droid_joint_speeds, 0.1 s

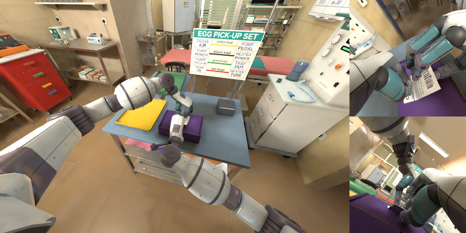R joints 53 15 -71 109 -57 -77 77, 681 127 128, 84 -3 -54, 54 -1 84, 34, tips 22 26 153, 29 80 154, 6 81 154. L joints 81 40 -61 88 90 -70 -43, 748 128 99, -1 2 -100, -17 99 2, 0, tips 22 -50 152, 30 -66 153, 6 -67 153. Torso joints 488. Base. Head 16 44. Camera 188 23 636, 69 20 -69, 28 -96 0

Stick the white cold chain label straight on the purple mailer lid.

[0.09, -0.06, 0.16, 0.16, 0.73, -0.22, -0.40, 0.70, -0.007, 0.010, -0.001, 0.000, 0.000, 0.000, 0.000, 0.000, 0.000, 0.02, 0.01, 0.01, 0.02, 0.00, -0.01, 0.02, 1.00, 0.001, 0.010, 0.010, -0.002, -0.018, 0.013, 0.000, 0.000, 0.000, -0.009, 0.000, 0.000, 0.00, 0.00, 0.00]
